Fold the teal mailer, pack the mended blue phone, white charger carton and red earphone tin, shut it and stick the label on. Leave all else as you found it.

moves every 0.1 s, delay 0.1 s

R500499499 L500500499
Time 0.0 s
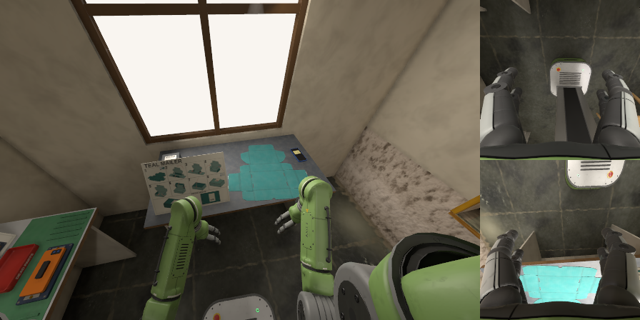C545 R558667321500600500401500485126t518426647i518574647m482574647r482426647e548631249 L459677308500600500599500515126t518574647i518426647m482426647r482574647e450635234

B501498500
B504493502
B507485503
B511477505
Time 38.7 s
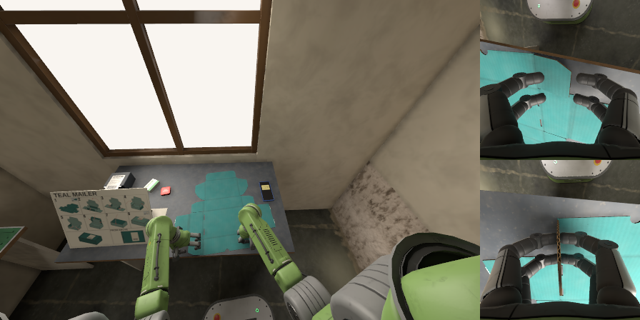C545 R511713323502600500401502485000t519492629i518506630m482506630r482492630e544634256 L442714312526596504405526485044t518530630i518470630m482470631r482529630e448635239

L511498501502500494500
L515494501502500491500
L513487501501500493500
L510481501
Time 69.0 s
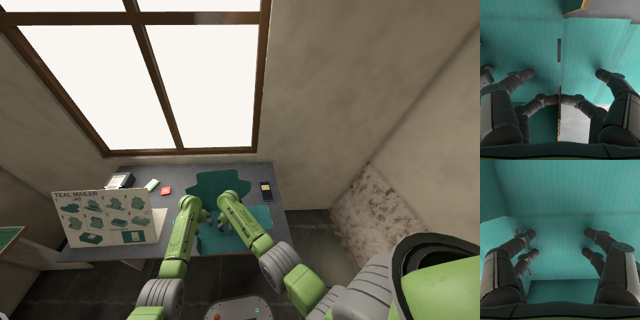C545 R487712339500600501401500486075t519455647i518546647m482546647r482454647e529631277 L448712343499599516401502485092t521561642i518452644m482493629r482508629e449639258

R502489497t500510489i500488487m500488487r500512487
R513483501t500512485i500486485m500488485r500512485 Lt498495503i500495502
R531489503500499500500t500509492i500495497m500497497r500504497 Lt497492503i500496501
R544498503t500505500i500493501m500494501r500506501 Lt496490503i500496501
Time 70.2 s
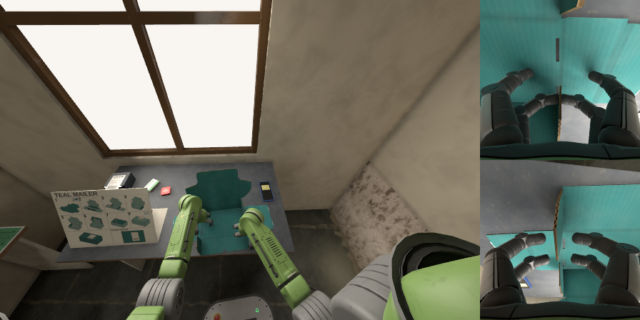C545 R509706328495594533401500485040t519471631i518528630m482528630r482472630e550635244 L447712343498599515401501486085t517552644i518451645m482493629r482508629e450639258

R503499480516500502500i500503500
R502500485511500502500 Lt503508500
Lt505510498
Lt506512496i500492500
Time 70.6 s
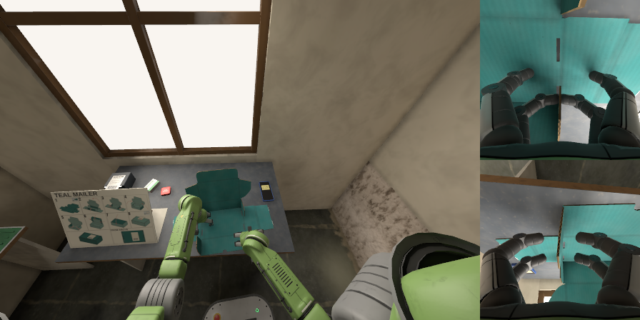C545 R510706323493589545401500485043t519470630i518530630m482530631r482470630e558635234 L447712343499599515401501486088t519557644i518452645m482493629r482508629e449639258

Lt504508496i500491500
L500511495t499499501i500489500
R500500500 Lt497495503
hold
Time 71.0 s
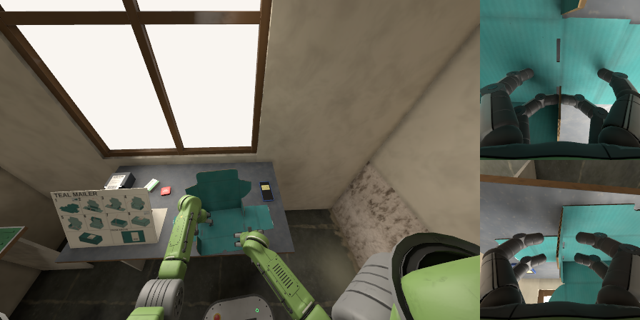C545 R510706323493589545401500485043t519470630i518530630m482530631r482470630e558635234 L448712343499599515401502485095t521562643i518451644m482493629r482508629e450639257

Rm500495503r500505503 Lt497495502i500496501
Lt496491502
Rm500492500r500508500 Lt495487502i500498501
Rm500491498r500509498 Lt496485502
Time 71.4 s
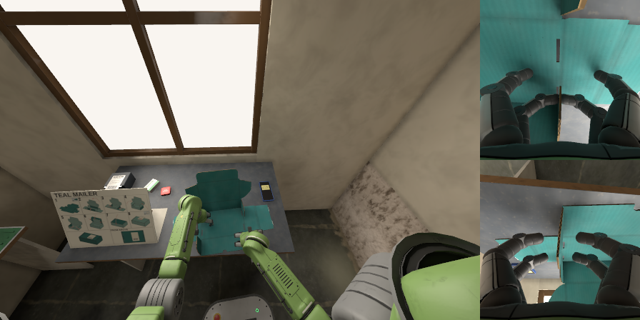C545 R510706323493589545401500485043t519470630i518530630m482524633r482476632e558635234 L447712343498599514401501485089t516556644i518451644m482493629r482508629e450638258

Rm500490497r500509497 Lt498485502i500498502
Rm500491498r500508498 Lt502489501i500499502
Rm500492498r500508498
Rm500492498r500508499
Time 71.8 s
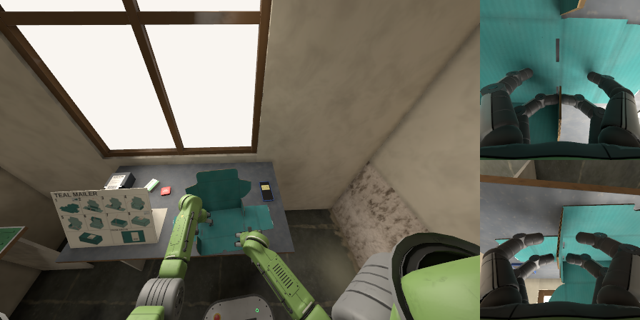C545 R510706323493589545401500485043t519470630i518530630m482514630r482485630e558635234 L447712343498599514401500486083t516549645i518451645m482493629r482508629e450638258

Rm500492498r500508498
Rm500492498r500508498
Rm500492498r500508498
Rm500492497r500508497
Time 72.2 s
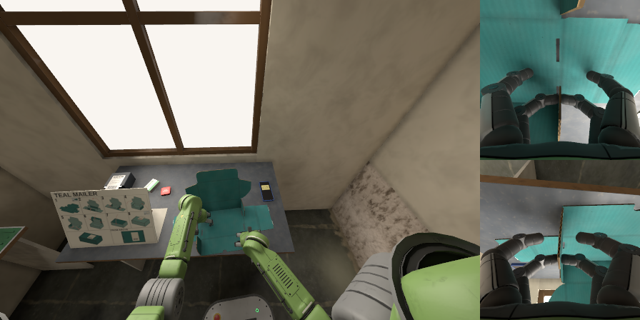C545 R510706323493589545401500485043t519470630i518530630m482507629r482492629e558635234 L447712343498599515401500486082t517549645i518451645m482493629r482508629e450638258

Rm500492497r500508497
R500500501499500500500
R499499503492500499500
R498498506485500497500
R498498508481500497500
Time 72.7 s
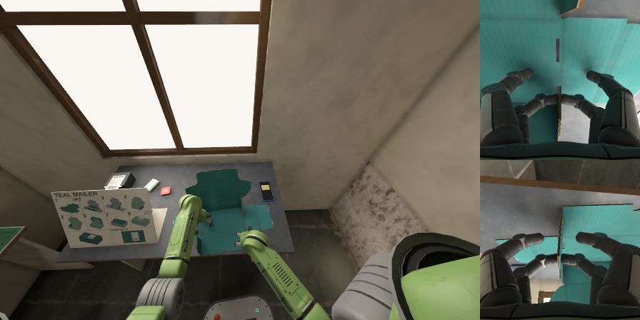C545 R509705324495593535401500485043t519470630i518530630m482507630r482492630e554635239 L447712343498599515401500486082t517548645i518451645m482493629r482508629e449638258

R498498510480500497500
R498500511480500497500
R498502513481500497500
R498503515483500497500
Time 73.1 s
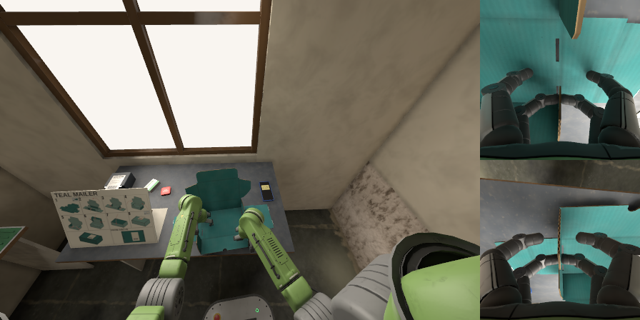C545 R509705327498600509401500485043t519470630i518530630m482507629r482492629e545633254 L447712343498599515401500485082t517548645i518450645m482493629r482508629e450638258

R498505516487500498500
R497508517492500499500
R497511517497500499500
R498513516501500500500
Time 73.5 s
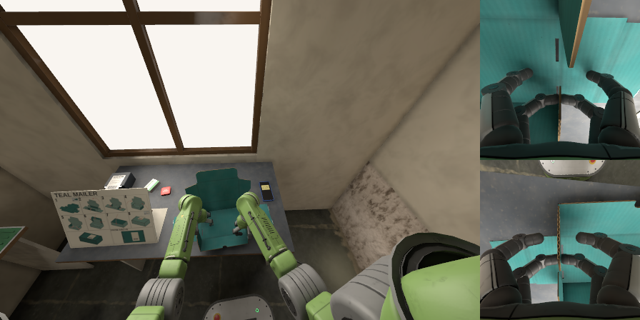C545 R508706332500600497401500485043t519470630i518530630m482507629r482492629e539632266 L447712343498599515401501485082t517548645i518450645m482493629r482508629e450638258

R498515514503500501500
R498516512
R498517511501500500500
R498517508
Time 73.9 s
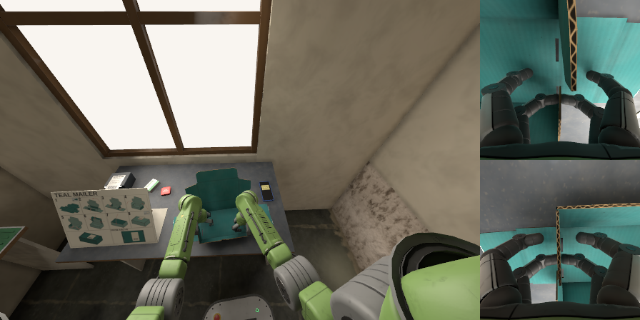C545 R507712338500600500401500485043t519470630i518530630m482507629r482492629e538633270 L447712343498599515401501485082t517548645i518450645m482493629r482508629e450638258

R499514506 L501511495498500500500
R499509503 L501507495493500500500
L500503495489500499500
L500498495487500499500t502516498i500493500
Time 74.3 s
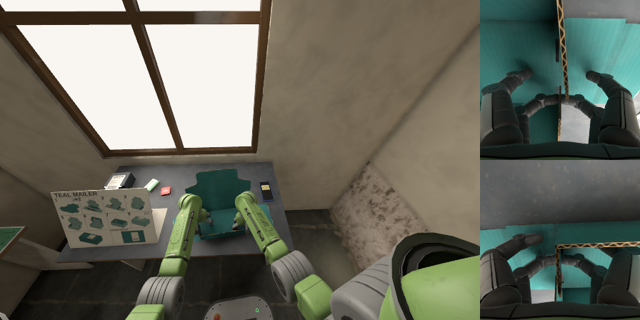C545 R506716339500600500401500485043t519470630i518530630m482507629r482493629e537634271 L448712342499600506401500485079t517544645i518449646m482493629r482508629e450637262

L500494496488500499500t503517498i500491500
L500494498493500499500t501513498
L500498498t500502500i500495500
Lt499498501i500496500
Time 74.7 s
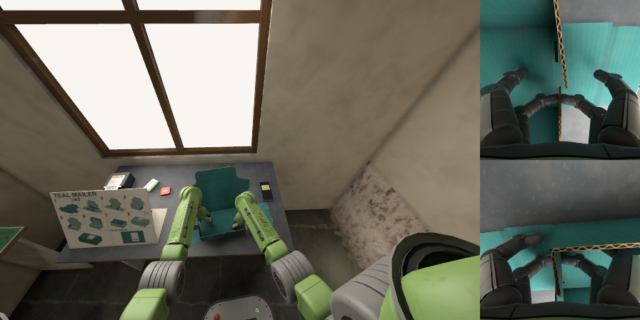C545 R506716339500600500401500485043t519470630i518530630m482507629r482493629e537634271 L448710340501600496401500485103t519560644i518441646m482493629r482508630e449634267

Li500496500
Lt500493500i500510500
Lt500481502i500515502
Lt500478502i500515501
